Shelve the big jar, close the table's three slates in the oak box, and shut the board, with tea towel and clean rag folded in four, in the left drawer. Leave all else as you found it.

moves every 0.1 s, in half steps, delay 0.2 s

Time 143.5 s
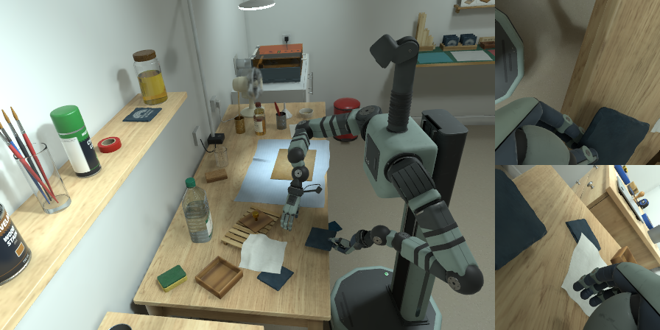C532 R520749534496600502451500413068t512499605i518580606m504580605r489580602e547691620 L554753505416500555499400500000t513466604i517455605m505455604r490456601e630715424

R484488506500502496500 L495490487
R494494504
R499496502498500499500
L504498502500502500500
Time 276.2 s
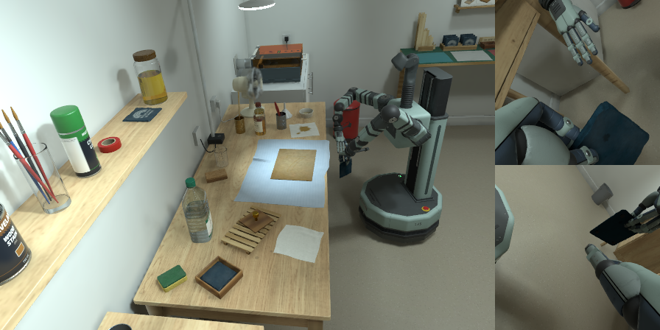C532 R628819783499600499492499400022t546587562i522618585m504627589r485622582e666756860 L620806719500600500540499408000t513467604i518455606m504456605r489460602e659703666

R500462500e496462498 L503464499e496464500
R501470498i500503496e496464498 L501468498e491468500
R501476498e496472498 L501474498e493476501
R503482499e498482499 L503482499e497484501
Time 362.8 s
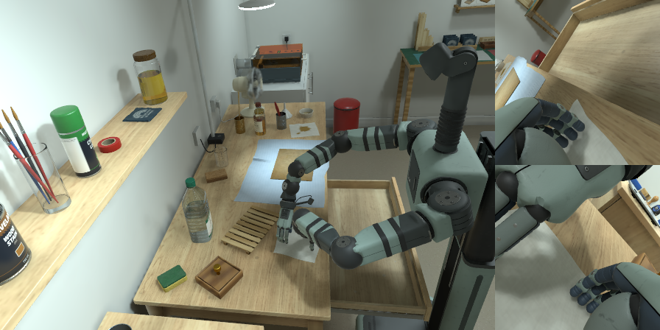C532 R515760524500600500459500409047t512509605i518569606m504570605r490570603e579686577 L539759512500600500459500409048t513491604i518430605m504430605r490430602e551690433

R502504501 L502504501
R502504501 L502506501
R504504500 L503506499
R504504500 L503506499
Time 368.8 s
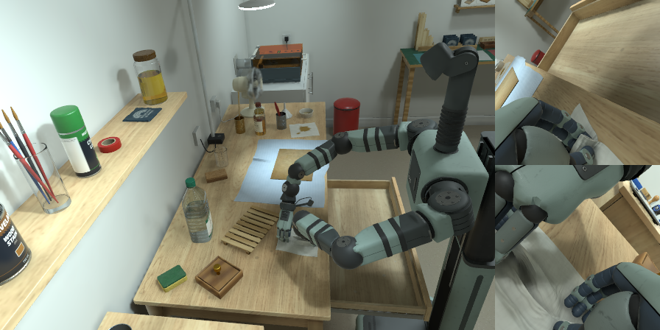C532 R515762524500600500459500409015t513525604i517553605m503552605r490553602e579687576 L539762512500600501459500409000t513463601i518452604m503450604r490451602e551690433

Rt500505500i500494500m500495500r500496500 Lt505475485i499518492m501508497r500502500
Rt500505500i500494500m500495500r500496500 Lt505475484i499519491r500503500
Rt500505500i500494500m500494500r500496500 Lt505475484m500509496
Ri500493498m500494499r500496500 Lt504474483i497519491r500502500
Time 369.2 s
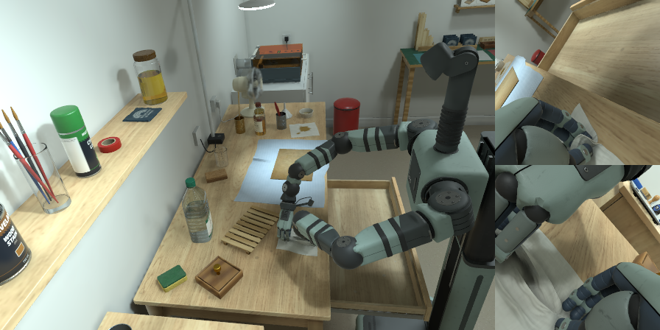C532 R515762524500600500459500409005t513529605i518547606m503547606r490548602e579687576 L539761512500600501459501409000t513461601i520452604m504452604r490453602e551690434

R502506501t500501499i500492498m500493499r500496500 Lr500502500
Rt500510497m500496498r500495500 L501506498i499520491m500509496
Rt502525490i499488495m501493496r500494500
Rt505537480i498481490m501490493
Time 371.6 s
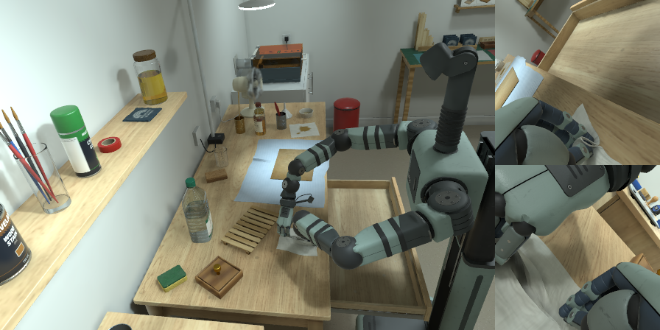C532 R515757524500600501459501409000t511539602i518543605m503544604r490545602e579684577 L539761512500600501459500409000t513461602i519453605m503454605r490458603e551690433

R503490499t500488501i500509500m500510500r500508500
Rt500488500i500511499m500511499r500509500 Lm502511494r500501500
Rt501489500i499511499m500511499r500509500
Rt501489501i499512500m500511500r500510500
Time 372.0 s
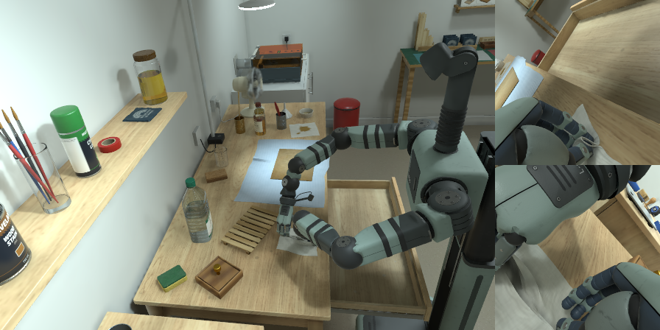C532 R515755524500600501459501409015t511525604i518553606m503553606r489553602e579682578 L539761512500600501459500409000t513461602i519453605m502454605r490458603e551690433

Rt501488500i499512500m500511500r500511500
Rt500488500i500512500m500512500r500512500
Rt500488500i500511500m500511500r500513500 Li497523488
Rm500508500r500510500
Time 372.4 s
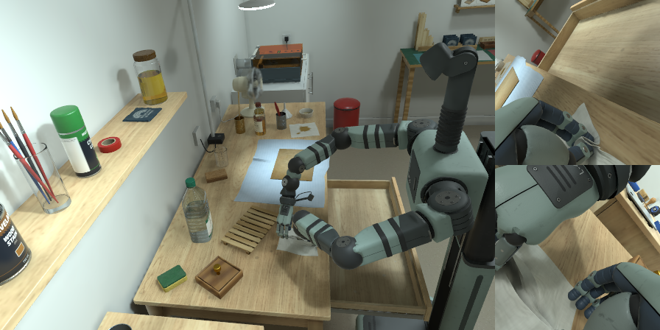C532 R515755524500600501459501409042t512512605i518567606m503567605r489565602e579682578 L539761512500600501459500409000t514461602i519453605m506454605r490459603e551690433

hold
hold
hold
R502498501r500501500 L503504499
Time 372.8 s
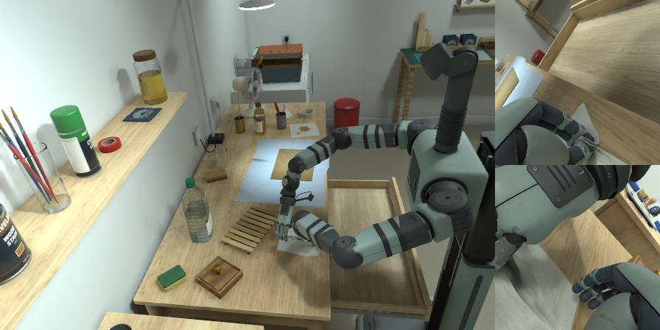C532 R515755524500600501459501409061t512502605i518576606m503576605r489576602e579682578 L539761512500600501459500409000t513461602i519452605m506454605r490459603e551690433

R502494501t500499500i500501500m500501500r500502500 L503500499
R502492501 L503494499
R503490499t500498500i500502500m500502500r500502500 L503486499
R503488499 L500482500
R503486499t500498500i500502500m500502500r500502500 L500482500
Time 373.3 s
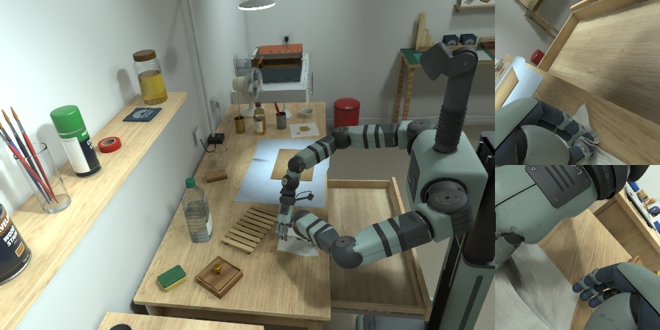C532 R515754524500600501459501409063t512501605i518577606m503577605r489578603e579682578 L539760512500600500459500409000t513461602i519452605m506454605r490459603e551689433

R504488500 L503482499
R504490500t500498500i500502500m500502500 L503482499
R502488501 L502484501
R502488501m500502500r500501500 L502484501
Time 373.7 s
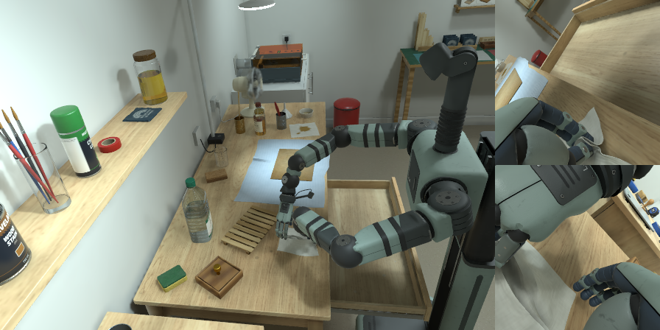C532 R515751524500600501459501409068t512499605i518579606m503579605r489580603e579680579 L539756512500600500459500409000t513461602i519452605m506454605r490459603e550687432

R503490499 L503486499
R503494499 L503490499
R503496499 L503494499
hold
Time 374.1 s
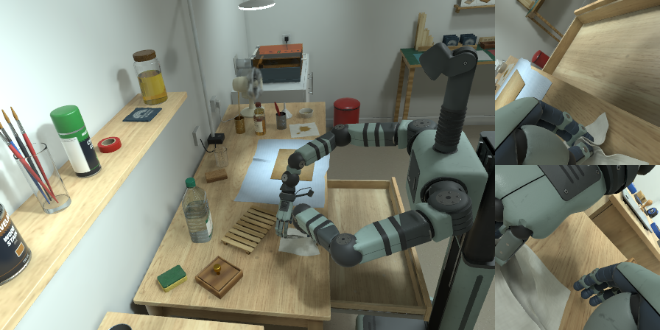C532 R515750524500600501459500409070t512498605i518580606m503581605r489581603e579679579 L539754512500600500459500409000t513461602i519452605m506454605r490459603e550686432

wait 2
R504504500r500499500
R506508501t501507501i500498500m500498500r500496500
R507514499497500501500t500501500i500500499m500499500r500500499
R509516500t500504500i500497500m500495500r500497500
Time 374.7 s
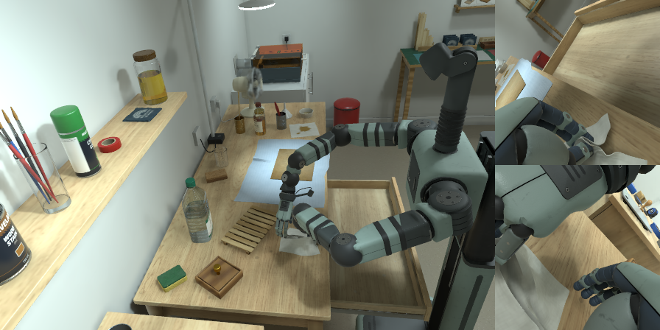C532 R515750524500600501459501409070t512498605i518580606m503581605r489580603e579680580 L539753512500600500459500409000t513461602i519452605m506454605r490459603e550686432

R509518500497500501500i500496500m500495500r500496500
R509520500497500501500t500503500i500495500m500495500r500495500
R507520499497500501500t500503500i500496500m500495500r500495500
R506520501497500501500t500504500i500496500m500496500r500496500
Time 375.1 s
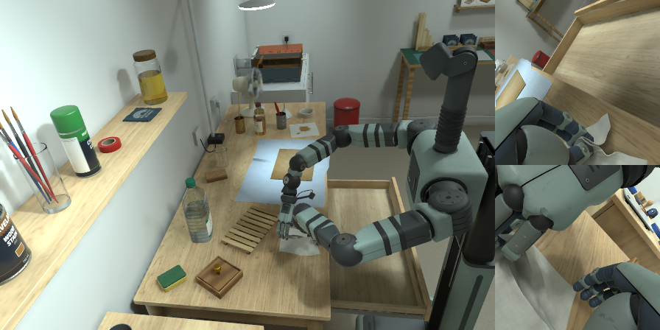C532 R517754524499600499459499409061t512502605i518577606m503576605r489576602e580683581 L539754512500600500459500409000t513461602i519452605m506454605r490459603e550686432

R504520500i500497500
R503518499t500502500i500499500m500499500e500516491
R503514499t501509500i500495500m500497500e498514490
R504510500t500499500i500499500m500499500e499510493
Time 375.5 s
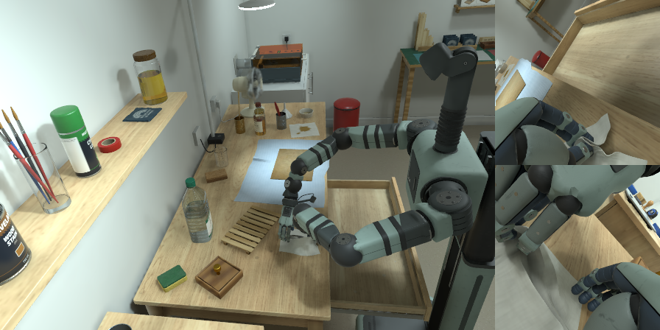C532 R517759524499600497459497409053t512506605i518572605m503572605r489572602e581686580 L539754512500600500459500409000t513461602i519452605m506454605r490459603e550686432

R503504499t500502500i500498500m500499500e499506493
Rt500498500i500501500m500501500
Ri500501500
hold
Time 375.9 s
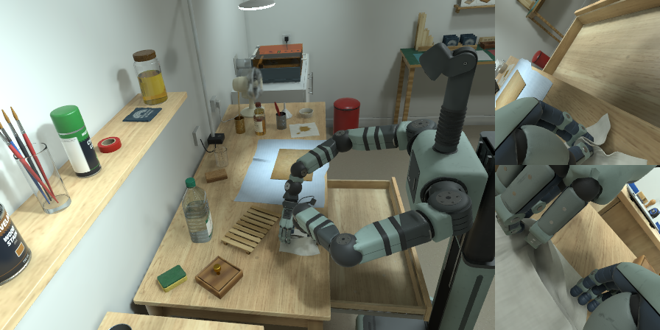C532 R517761524499600497459497409049t513508605i518570605m503571605r489572602e581687580 L539753512500600500459500409000t513461602i519452605m506454605r490459603e550686432

hold
R502502501
R502506501
R503508499
R503506499
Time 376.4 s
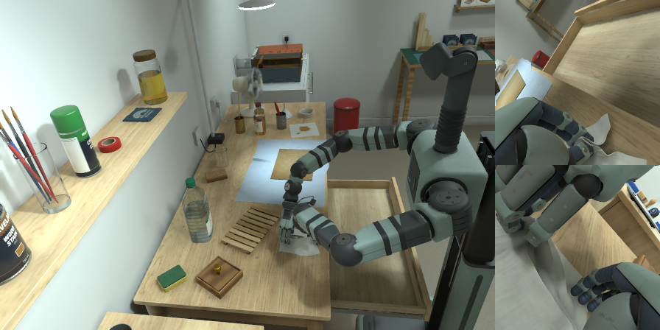C532 R517762524499600497459497409050t513508605i518571605m503571605r489572602e581687580 L539754512500600500459500409000t513461602i519452605m506454605r490459603e550686432

R504508500
hold
R504508502
Rt500501500
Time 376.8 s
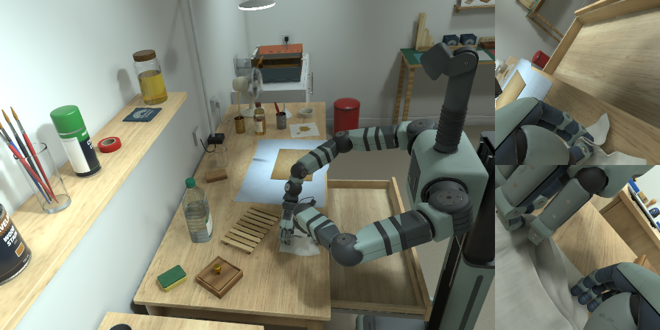C532 R517762524499600498459497409051t512507605i518571605m503571605r489572602e581687579 L539753512500600500459500409000t513461602i519452605m506454605r490459603e550686432

R504508502
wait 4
Rt500503500i500498500m500498500r500498500
Rt501510500i500495500m500497500r500494500
Rt501520498i500489499m500494499
Rt502528495i500486498m500492499r500495500
Rt502530492i499484497m500490498r500495500
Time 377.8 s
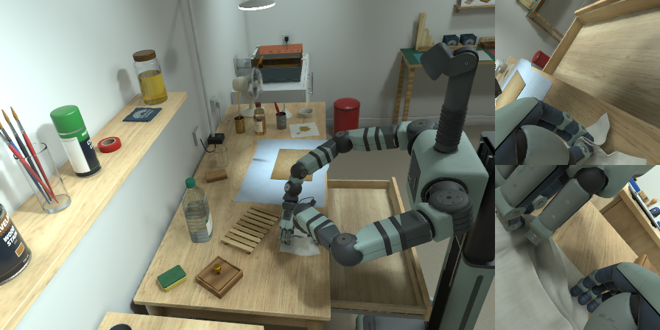C532 R517762524499600498459498409048t513508605i518568605m503569605r489568602e580687579 L539753512500600500459500409000t513461602i519452605m506454605r490459603e550686432

Rt501516496i500490498m500491499r500492500
Rt500504499i500496499m500495500r500494500
Rt499490504i500504501m500500501r500499500
Rt499481505i500510502m500505502r500504500
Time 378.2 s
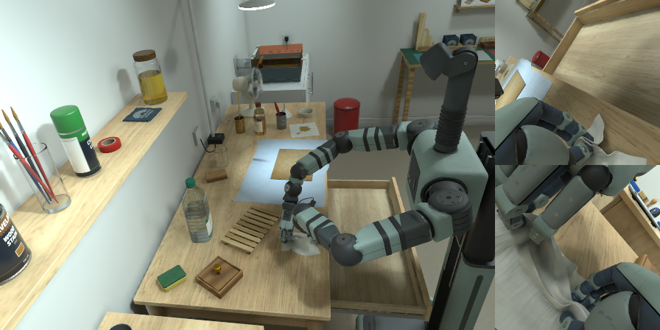C532 R517762524499600497459497409006t514536599i517552603m503559603r489561602e581688579 L539754512500600500459500409000t513461602i519452605m506454605r490459603e550686432

R504504502t499480504i500512502m500506501r500506500
Rt499483503i500511502m500507502r500504500
Rt499484502i500506501
Rt499485501i500501500m500502500
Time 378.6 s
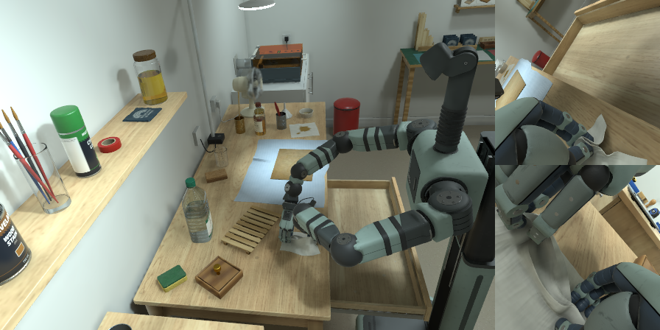C532 R517762523498600497459497409026t513524603i517562605m503563605r489564602e581688579 L539753512500600500459500409000t513461602i519452605m506454605r490459603e550686432

Rt500487501m500499500
Rt500491501i500497500m500497500r500498500
Rt500504500m500498500r500496500
R506510505500500500500t501515498i500494499m500497499r500495500
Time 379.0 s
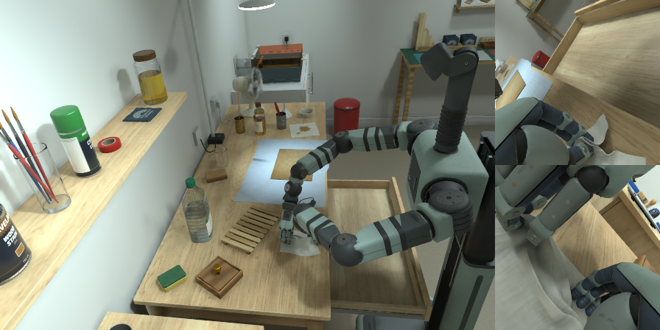C532 R517762523498600497459497409038t512514604i517565605m503565605r489565602e580688579 L539754512500600500459500409000t513461602i519452605m506454605r490459603e550686432

Rt502524495i500490498m500495498
R504508502t503532490i500484496m500492498r500497500
Rm500492498r500497500
Rt502513495i500490498m500493499r500495500
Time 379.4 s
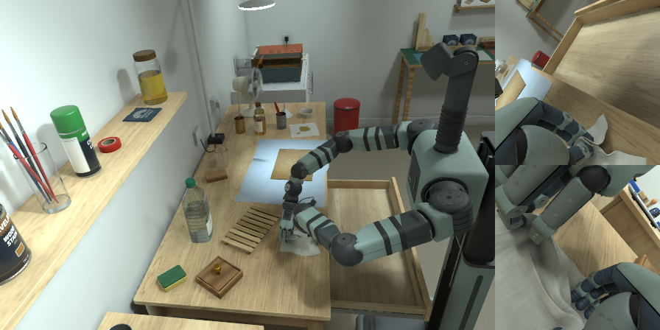C532 R517762524498600498459497409018t513528602i517557604m503560604r489560602e581688579 L539754512500600500459500409000t513461602i519452605m506454605r490459603e550686432

R504504502t500502500i500496499r500494500
R504506502t499497502i500498500m500499501r500495500
Rt499495503i500499500r500496500
R505508503t499493503i500501501m500501501r500497500
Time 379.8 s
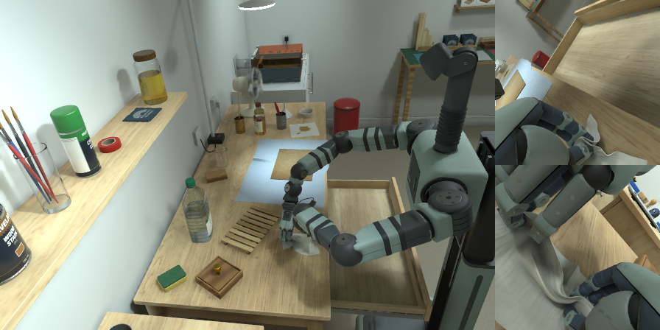C532 R517762524498600497459497409000t514540599i518551603m503553603r489555602e581688579 L539753512500600500459500409000t513461602i519452605m506454605r490459603e550686432

Rt499493503
R505508503i500503502m500502502
Rt500493503i500504502m500502502r500502500
Rt499491503i500503502m500501502r500503500
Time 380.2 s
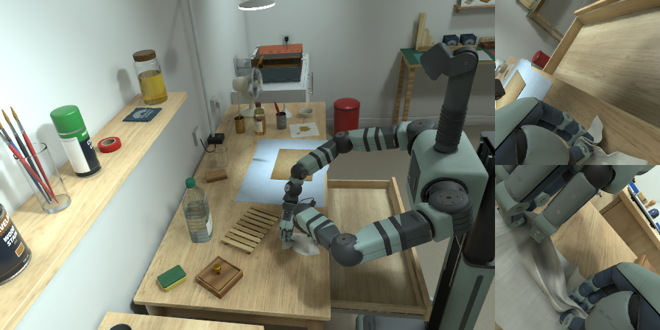C532 R517762524498600497459496409005t513534602i517550604m503553604r489551602e581688579 L539753512500600500459500409000t513461602i519452605m506454605r490459603e550686432

Rt500497501i500503501r500499500
Rt501508498i500496499m500498500r500497500
Rt503521491i500489496m500494498
R505508503t505531482i499482492m501491496
Rm501491497r500498500
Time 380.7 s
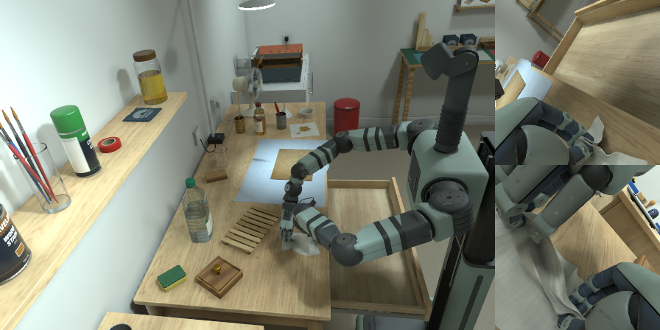C532 R517762524498600497459496409003t513535602i517550604m503552604r489551602e581688579 L539754512500600500459500409000t513461602i519452605m506454605r490459603e550686432

Rt504526483i500483493
R503508504
Rt505526483i502482492m500492496r500498500
Rt504527483i498482492m500491496
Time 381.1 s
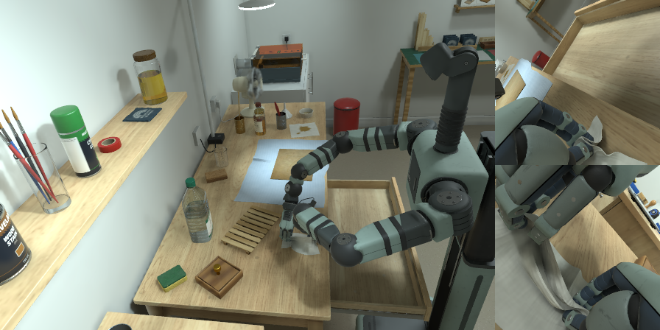C532 R517762524498600497459496409000t513539601i517549604m504549604r489549602e581688579 L539753512500600500459500409000t513461602i519452605m506455605r490459603e550686432

Ri497482492
Rt504525484r500499500
hold
Rm500492496r500499500
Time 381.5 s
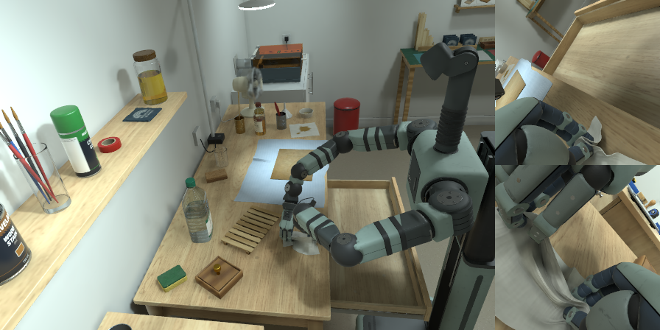C532 R517762524498600497459496409000t514541600i519549604m504548604r489547602e581688579 L539753512500600500459500409000t513461602i519452605m506455605r490459603e550686432

hold
Ri496481492
hold
hold
Rt504525483i496481491m501491496r500499500
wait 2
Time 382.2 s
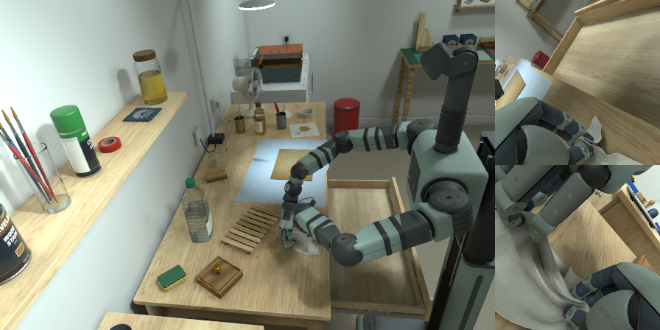C532 R517762524498600497459496409000t514542600i521548604m503548603r489546602e581688579 L539753512500600500459500409000t513461602i518452605m506455605r490459603e550686432

hold
hold
R504506502 L502498501
R504502502504500497500 L503496504
R504494502 L505492504
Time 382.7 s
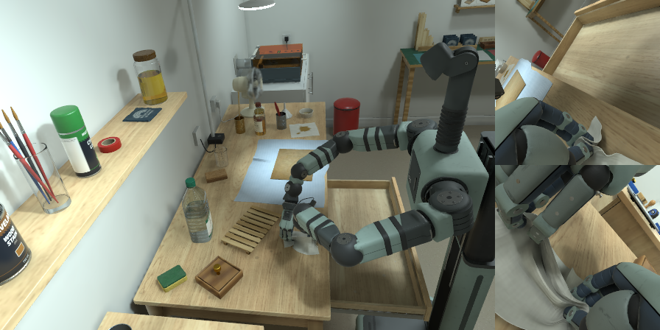C532 R517762524498600497459496409000t513542600i519549604m504547604r489545602e581688579 L539753512500600500459500409000t513461602i518452605m506455605r490459603e550686432

R504486502503500499500i498480491 L508490506
R501480503503500499500 L508488506
R502478501503500499500m500491496 L506488505
R503480499503500499500i499479490 L505488503
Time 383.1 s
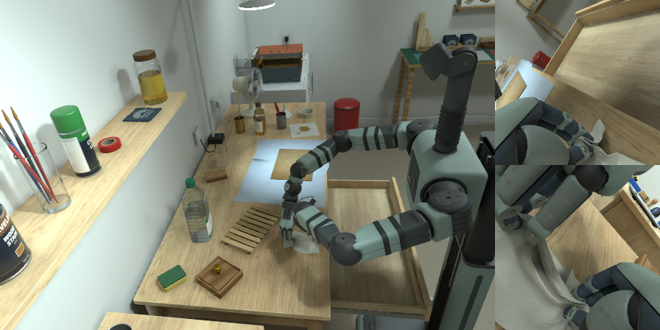C532 R517760524500600499459499409000t513542600i517549605m504547604r489545602e580686579 L540752513500600500459500409000t513461602i518452605m506455605r490459603e550685432

R502482501503500499500t505526483 L505488503
R501480503503500499500 L505488503
R503480504r500499500 L506486501
R505482504 L504486500
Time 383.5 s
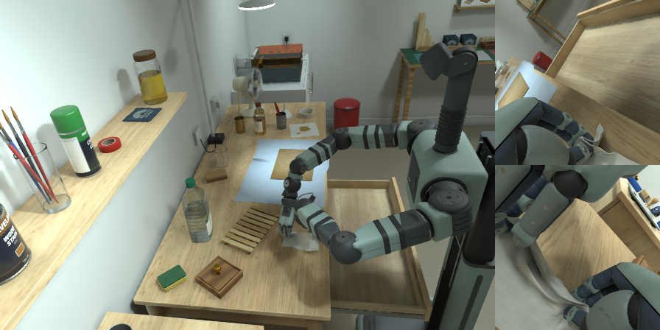C532 R517756524500600501459501409000t513542601i518549605m504547604r489545602e580683579 L540749514500600500459500409000t513461602i518452605m506455605r490459603e549684432

R505482504 L504488502
R503480504m500490495 L505488503
R502482505 L505488503
R503484504 L504490500e497500505
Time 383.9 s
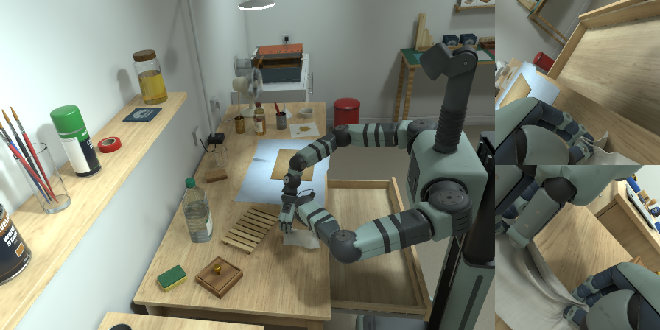C532 R517752525501600501459501409000t513542601i518550605m504547604r489544602e580681581 L541747515500600500459500409000t513461602i518452605m506455605r490459603e549683432

R504488502t505526482 L503492499e500506504
Ri498478489 L503494499
hold
L502500501
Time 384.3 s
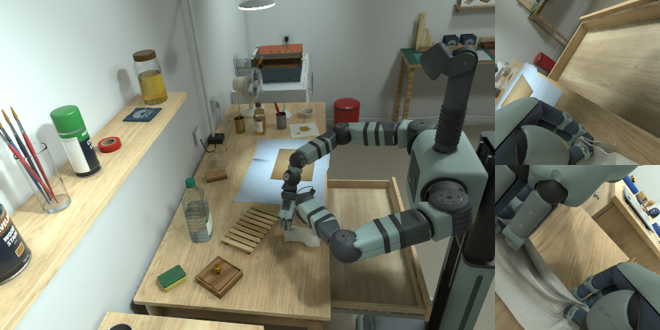C532 R517750526501600501459501409000t513542601i518550605m502546604r489544602e580679582 L541745515500600500459500409000t513461602i518452605m506455605r490459603e549683432

hold
hold
hold
hold
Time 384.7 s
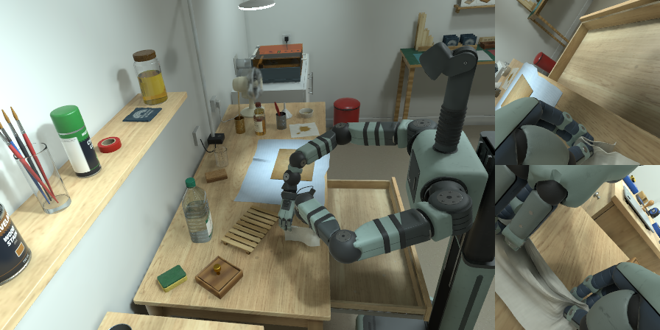C532 R517750526501600501459501409000t513542601i519550605m502546604r489544602e580679582 L541745515500600500459500409000t513461602i518452605m506455605r490459603e549683432

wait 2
R502498501e497486496
Re495466496
Re492464494
R503498499e494464490
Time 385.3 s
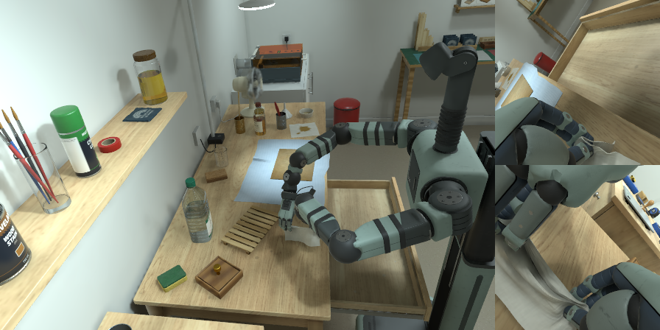C532 R517750526501600501459501409000t513542601i519550605m502546604r489544602e580676582 L541745515500600500459500409000t513461602i518452605m506455605r489459603e549683433

Re493464488
Re493470488
Re493470483
Re493470483
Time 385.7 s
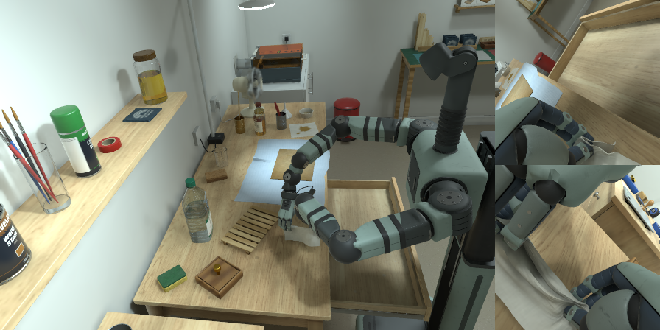C532 R517750526501600501459501409000t513542601i519550605m502546604r489544602e579668580 L541745515500600500459500409000t513461602i518452605m506455605r490459603e549683432

R502498501e493474481
R502496501505500498500e492480476 L504498500504500497500
R503494504511500496500e491482473 L504496502511500496500
R503492504516500494500 L504496502517500493500
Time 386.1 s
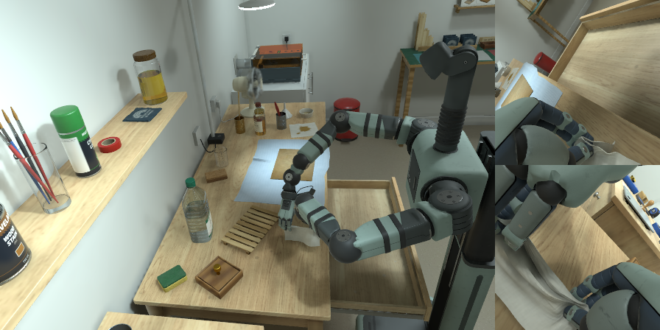C532 R517750526501600501459502409000t513542601i519550605m502546604r489544602e577661576 L541745515500600500459501409000t513461602i518452605m506455605r489459603e549684432

R505490504520500492500 L505494503520500490500
R505490504522502491500 L505494504522500491500
R506492505522502491500 L505496504524500492500
R504490506520500492500 L503498504525500490500
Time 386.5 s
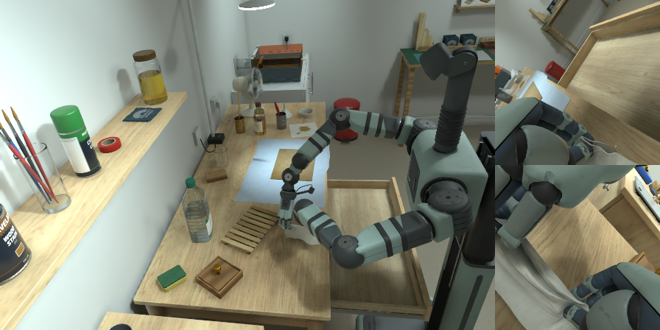C532 R518748528506599514460515410000t513542601i519550605m502546604r489544602e575656570 L542744516506599513460515410000t513461602i518452605m506455605r489459603e551687428

R505494504520500490500 L502500501523500489500
R501500498522500491500 L500506496522500491500
R498506490522500491500 L497512488522498491500
R498510486522500491500 L494514484523498489500
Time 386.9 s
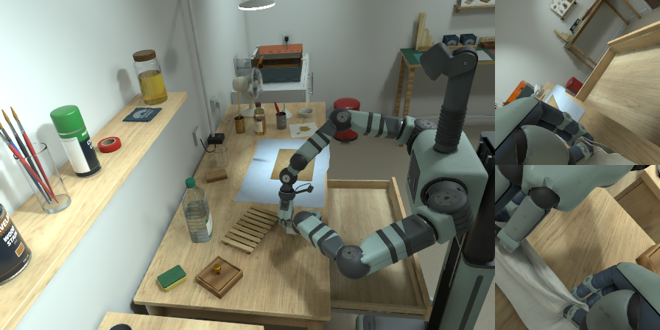C532 R519747529514595529461532414000t513543601i519550605m502546604r489544602e573654560 L543744517514594530461533414000t513461602i518452605m506455605r490459603e554692423

R496512485520500492500 L496514485522500491500
R496512485516500494500 L496516485513500495500
R498512486511500496500 L496516485
R497512488 L497514488
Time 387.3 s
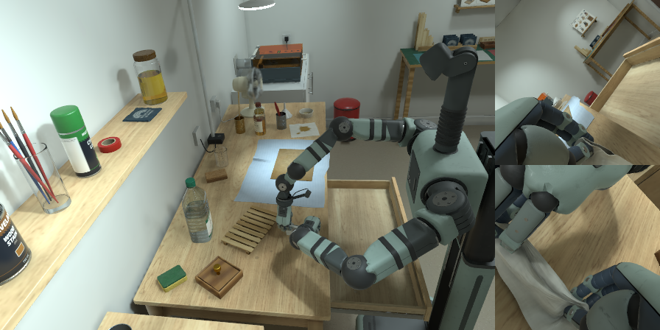C532 R517750526520588543464547420000t513543601i519550605m502546604r489544602e571658546 L541747514520587545465549420000t513461602i518452605m506455605r490459603e556697420

R497514488 L497516488
R497514488 L495516487
R498514486 L496516485
R495512487 L496516485
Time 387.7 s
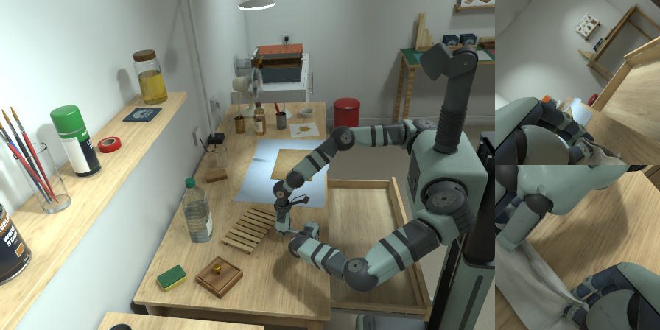C532 R516753523521586546465551421000t513543601i519550605m502546604r489544602e571663541 L540751511520587545465550421000t513461602i518452605m506455605r490459603e557697419

R495512487 L496514485
R497512488 L495514487
R499514488 L495514487
R498514486 L495516487
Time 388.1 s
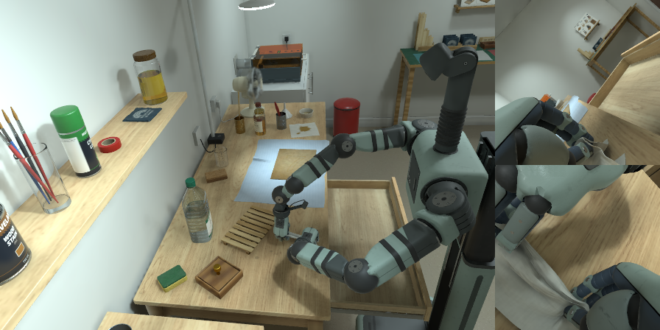C532 R514756520521586546465551421000t513543601i519550605m502546604r489544602e571669536 L538755507520587545465550421000t513461602i518452605m506455605r490459603e557697419

R496512485 L496514485
R496510485 L496514485
R497510488e503524484 L496512485
R502506492 L497508488
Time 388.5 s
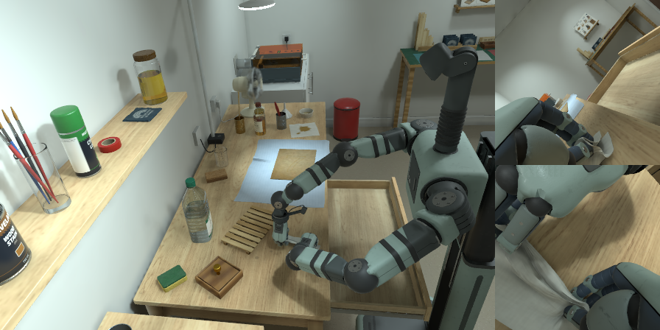C532 R513759517521586546465551421000t514543601i519550605m502546604r489544602e572676531 L537758504520587545465550421000t513461602i518452605m506455605r490459603e557698419

R505502498 L497504492
hold
L503500499
hold
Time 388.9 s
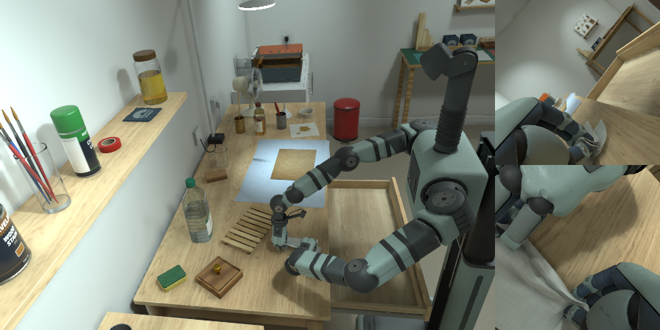C532 R512761515521586546465551421000t513543601i519550605m502546604r489544602e573677531 L535760501520587545465550421000t513461602i518452605m506455605r490459603e557697419

hold
R505498503 L504498502
hold
Rt504522486i497480491m501493497 Lt504474484i498521490m498509495r500499500e501508507
Rt501509496i498488496m501497499r500502500 Lt502487494i498513495m498505497r500497500
R504496500497500501500t499490503i498499500m501503501r500507500 L502496501t500505501i499501499m498498500r500490500
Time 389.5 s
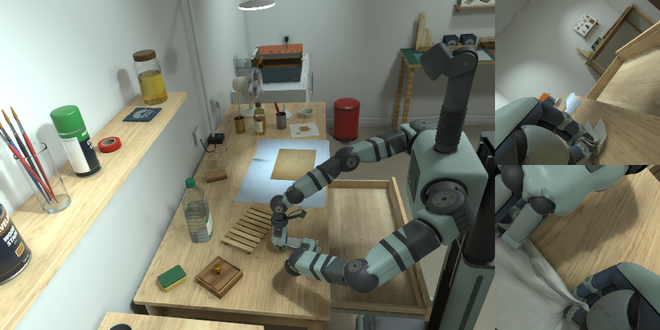C532 R512761515521586546465551421000t514543601i519550605m502546604r489544602e573677531 L535760501520587545465549421000t513461602i518452605m506455605r490459603e557698419

R503496499496500503500t498487504i498500500m501503501r500505500 L502494501497500501500t500510503i500498500m499496501r500495500
R502496501496500503500t499483504i498501500m501506502r500506500 L502496501496500503500t500512503m499495501r500493500
R504496502495500502500t499485503i499503500m500506501r500504500 L502496501496500503500t500512502i500496500m499495500
R505496503t500494501i499503500m500504501 L503496499497500501500t500505501i500497500r500496500
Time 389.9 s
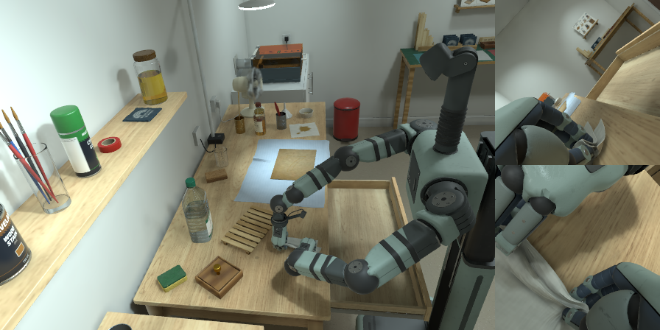C532 R512761514520587545464549420002t513534603i518550605m503548605r489549602e572676531 L535760501520587544465549420002t513467603i517452605m504452605r489452603e557698419

R505496503497500501500t500498500i500503500m500502500r500502500 L503496499t500503500i500497500m500497500r500497500
R504494500497500501500m500501500r500502500 L502496501497500501500i500498500r500497500
R504494500496500503500t500499500i500502500m500502500r500502500 L502496501i500497500m500498500r500497500
R504494502495500502500t500498500i500502500r500503500 L503494499496500503500t500502500i500497500m500497500r500497500
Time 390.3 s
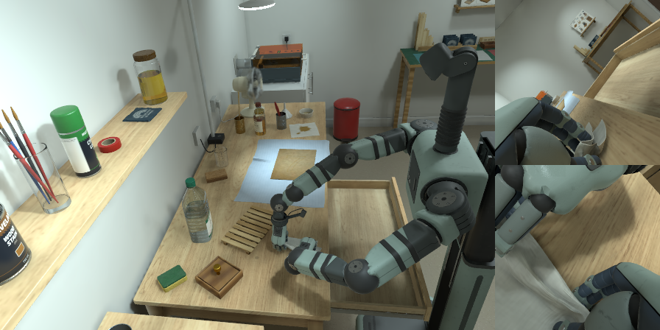C532 R512760514520588542464547419015t512525605i517553605m504553606r489553602e572674533 L535759501519588543464547419014t513474605i518448605m503448605r489448603e557697419

R504494502495500502500t500497500i500502500m500502500 L501492498495500502500t500502500i500497500m500497500r500497500
R504492502494500504500i500502500m500502500r500502500 L501490498495500502500t500503500
R504492500492500503500t500498500i500502500m500502500r500502500 L502492496494500504500i500498500m500498500r500498500
R504494500492500503500t500498500i500502500r500502500 L502492496494500504500t500503500i500498500m500498500r500497500
